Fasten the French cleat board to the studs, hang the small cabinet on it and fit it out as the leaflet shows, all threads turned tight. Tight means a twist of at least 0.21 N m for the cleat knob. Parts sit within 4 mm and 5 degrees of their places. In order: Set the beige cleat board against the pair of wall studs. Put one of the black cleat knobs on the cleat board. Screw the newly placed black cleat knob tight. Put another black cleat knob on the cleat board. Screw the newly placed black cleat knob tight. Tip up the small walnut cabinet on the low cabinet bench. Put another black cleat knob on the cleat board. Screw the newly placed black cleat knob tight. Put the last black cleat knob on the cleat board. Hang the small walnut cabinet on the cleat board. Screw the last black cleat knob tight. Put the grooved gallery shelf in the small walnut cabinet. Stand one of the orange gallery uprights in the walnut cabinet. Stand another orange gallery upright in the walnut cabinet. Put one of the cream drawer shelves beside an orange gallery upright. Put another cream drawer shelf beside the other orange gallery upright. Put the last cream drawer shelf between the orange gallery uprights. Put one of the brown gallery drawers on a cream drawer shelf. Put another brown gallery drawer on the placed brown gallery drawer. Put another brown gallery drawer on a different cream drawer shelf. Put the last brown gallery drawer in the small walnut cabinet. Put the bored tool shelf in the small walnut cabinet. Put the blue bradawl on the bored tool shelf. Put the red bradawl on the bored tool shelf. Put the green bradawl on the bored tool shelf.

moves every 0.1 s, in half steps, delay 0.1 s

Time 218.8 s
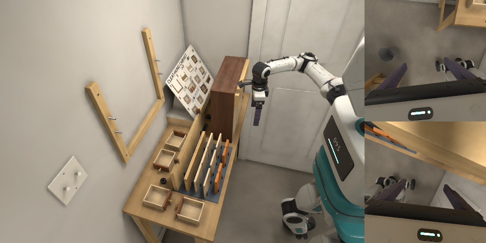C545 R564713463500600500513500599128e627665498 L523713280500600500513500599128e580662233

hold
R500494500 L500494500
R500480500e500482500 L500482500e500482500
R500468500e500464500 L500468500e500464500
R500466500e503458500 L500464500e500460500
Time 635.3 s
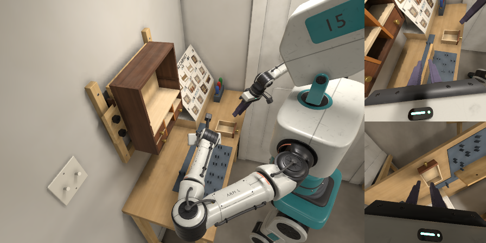C545 R545733485456589508427469439032e643656511 L489705421486576564599513507022e482646308

R513540467524454481500 L443466413509480496500
R513540467521456481500 L442468416511480498500
R511534470518460483500 L441470414511480498500
R509528474514466485500 L441470414511480498500
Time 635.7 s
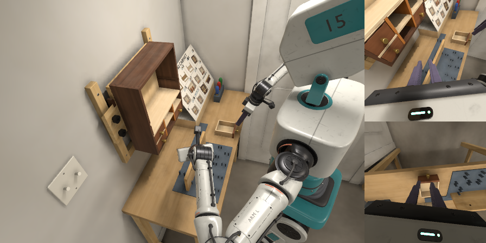C545 R548741478464593510447488416032e632658512 L479698404479571567597510521022e499649284

R508522480510474490500 L440470413512480497500
R504514488505484494500 L440472413512480497500e584526452
R503506493502492496500 L441470414514478500500e582534461
L444466415517478500500
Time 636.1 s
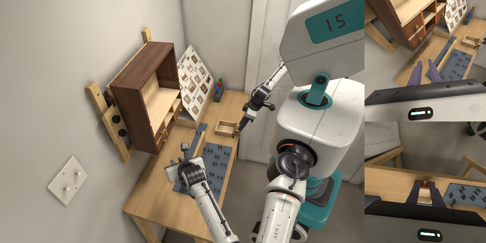C545 R550746474470595511465500406032e626660512 L464691383469564570593504538022e518654270

L453468421516480501500
L462470434515482504500
L474476455511488505500
L484484470507492503500
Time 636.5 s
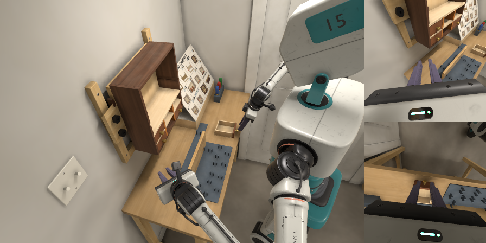C545 R550746474470595511466500406032e625659512 L455684367457555572586500551022e533659265

L493492486504496502500
hold
hold
hold
hold
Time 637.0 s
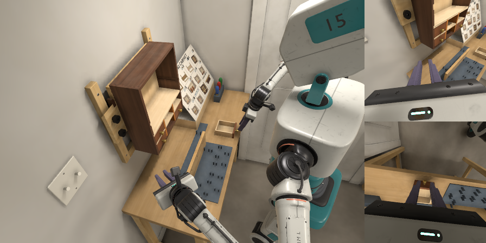C545 R550746474470595511466500406032e625659512 L454683364455553572585500553022e537661264

R498504501 L500500500
R497510502
R495518503
R492526503
R491532501
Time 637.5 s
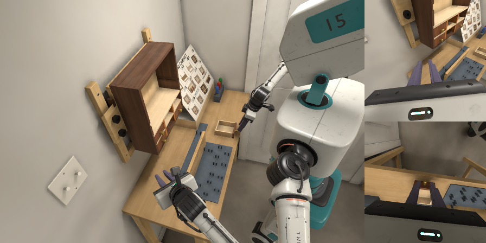C545 R549747474470595511466500406032e625660512 L454683364455553572585500553022e537661264

R491536504
R492534503
R492528503
R494520502
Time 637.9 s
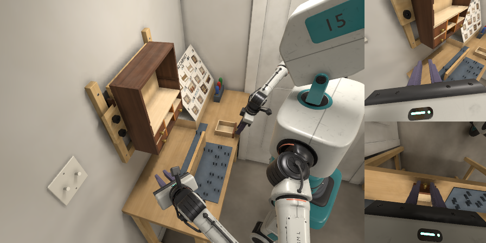C545 R547755475470595511466500406032e622664511 L454683364455553572585500553022e537661264

R497512502
hold
hold
R499500498501500502468
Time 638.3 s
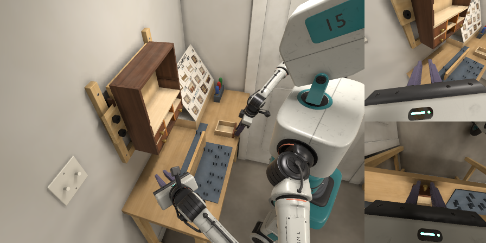C545 R546758475470595511466500406032e621665511 L454683364455553572585500553022e537661264

hold
hold
hold
hold
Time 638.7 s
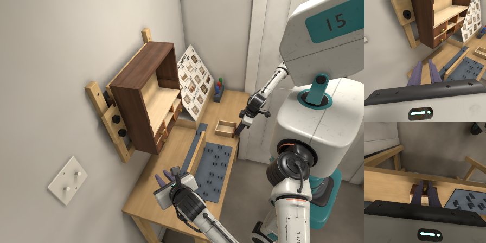C545 R546758475469594511466500406016e621666511 L454683364455553572585500553022e537661264

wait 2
R500496500
R500488500
R498476501
R496466498
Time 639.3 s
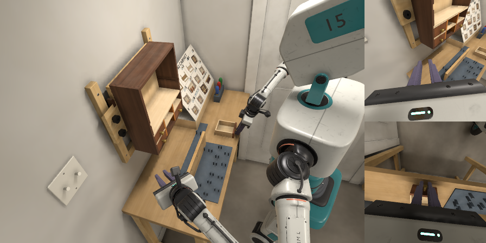C545 R546757475469595511466500406014e621665511 L454683364455553572585500553022e537661264

R488454493
R478440489500498500500
R465428480
R456422474500498500500
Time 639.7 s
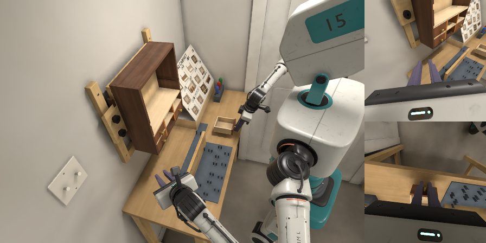C545 R544749474469594511466500406014e620661512 L454683364455553572585500553022e537661264

R452418472501496502500
R449414472e447454493
R448414470501496502500
R445412470
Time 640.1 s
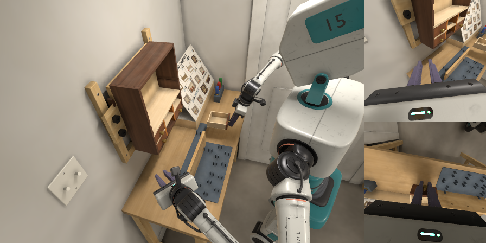C545 R533729468468594511468500405014e609653511 L454683364455553572585500553022e537661264

R445414470499498503500
R447414468499496503500
R448414470
R446412471501498502500
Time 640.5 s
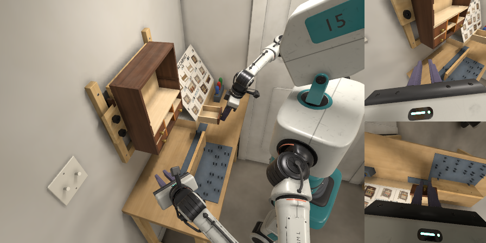C545 R522710461467594510471500404014e597643507 L454683364455553572585500553022e537661264

R446414471501496502500
R448416470499496503500e457454466
R451424475e463460467
R455436480499498503500e471468472
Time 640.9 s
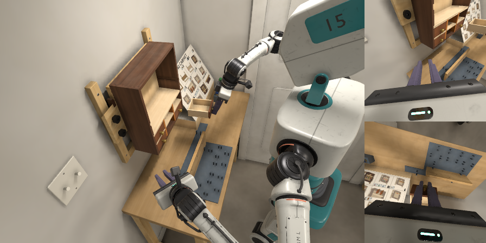C545 R510692455467594509473500404014e587634500 L453683364455553572585500553022e537661264

R462456487
R472472495501498502500
R483486500
R491496501
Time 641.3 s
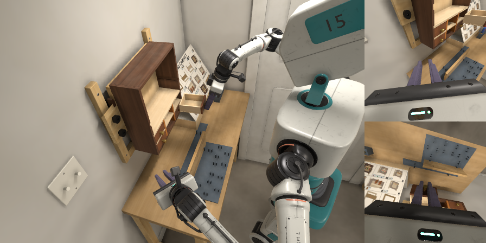C545 R503682452466594509474500403014e581629495 L453683364455553572585500553022e537661264

hold
R498500501
hold
hold
hold
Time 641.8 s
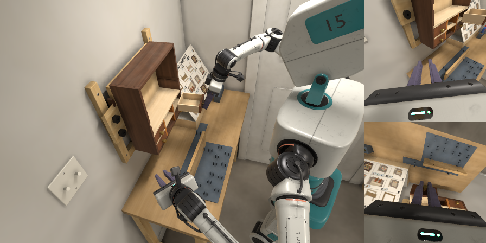C545 R501681452466594509474500403014e581629494 L454683364455553572585500553022e537661264

R497502502501500502500
R492504503
R489504505
R486502505
R488500503
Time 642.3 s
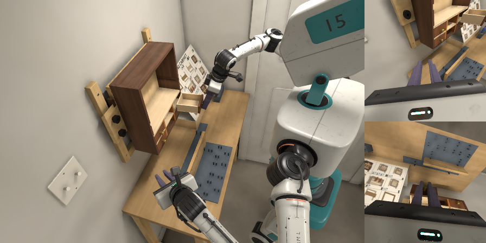C545 R499681453465593509474500403014e580629494 L454683364455553572585500553022e537661264

R489500505
R493500507
R494500509
R490498507
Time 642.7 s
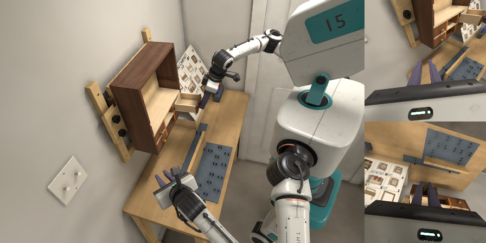C545 R497682454465593509474500403014e579629493 L454683364455553572585500553022e537661264

R486498505500504500500
R479500502500508500500
R471500500500510500500
R463498503500510500500
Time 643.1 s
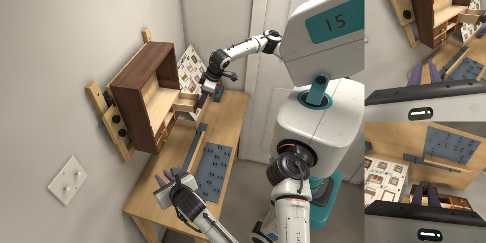C545 R494682455466593510472500404014e577630492 L454683364455553572585500553022e537661264

R457498505500510500500
R454498510500506500500
R453498513500504500500
R454500514
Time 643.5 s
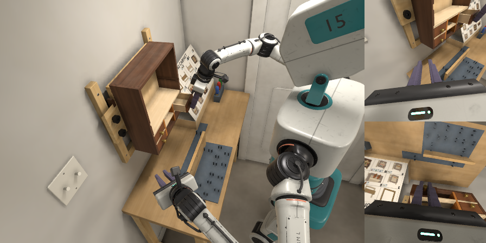C545 R485681456468594512466500406014e571630486 L454683364455553572585500553022e537661264

R454500514
R460500513
R466498511
R474498511
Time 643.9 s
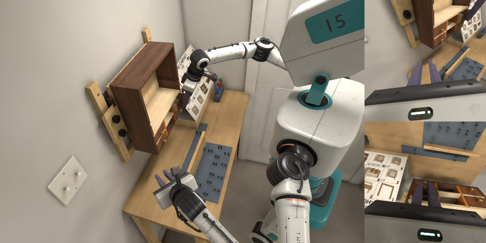C545 R477681459468594512465500406014e565631480 L454683364455553572585500553022e537661264

R480498506
R486500505
R489500502
hold
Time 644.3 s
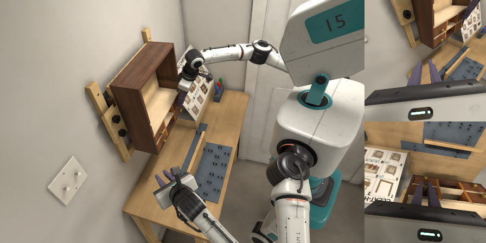C545 R471681460468594512465500406014e563632476 L454683364455553572585500553022e537661264

hold
hold
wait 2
R498500501500500500517
hold
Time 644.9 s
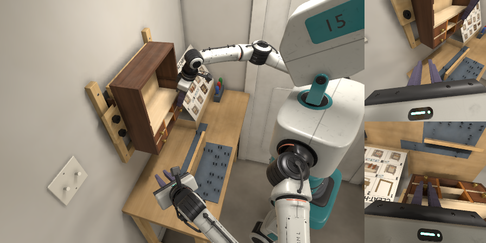C545 R471681461468594512465500406014e563632475 L454683364455553572585500553022e537661264

hold
hold
hold
hold
R500496500
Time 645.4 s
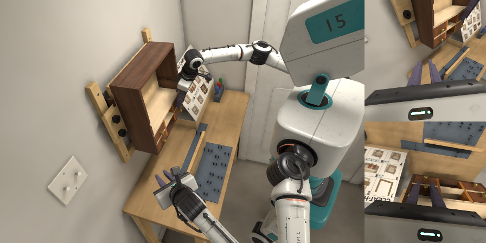C545 R471681461468594512465500406031e562632475 L454683364455553572585500553022e537661264

R502490499e504484499
R506480498e504482499
R512468497
R515458494
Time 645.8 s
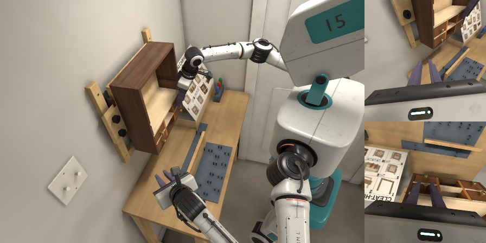C545 R471678460468594512465500406031e563630475 L454683364455553572585500553022e537661264

R517448493
R519446492
R520448491
R521466485496506498500
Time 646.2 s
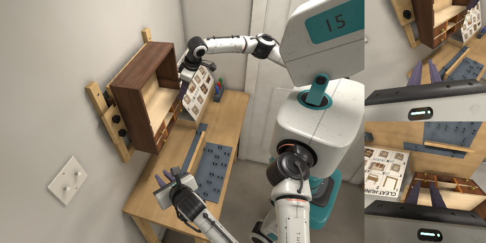C545 R475667459468594512465500406031e565625475 L454683364455553572585500553022e537661264

R521490478492514498500
R520524469489524498500
R519552460483534497500e502514511
R518572456479542497500
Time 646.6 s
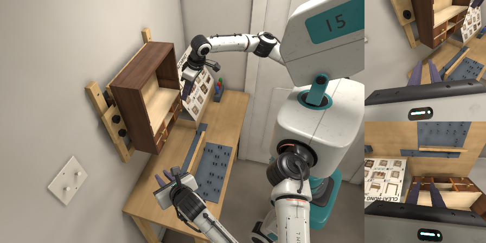C545 R479666454469595510456495410031e566623476 L454683364455553572585500553022e537661264

R516580455478544496500
R511582456477546494500
R507580457477546494500
R505578458478546493500
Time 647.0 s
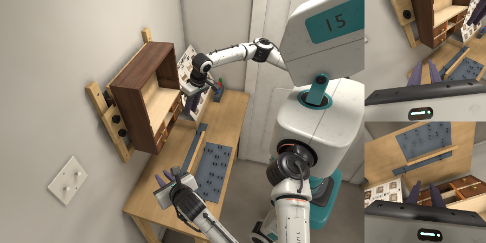C545 R483685444475597503426483435031e565630478 L454683364455553572585500553022e537661264

R503574462480548492500
R501572463480548492500e484532487
R500570464480548492500
R499568467480546489500
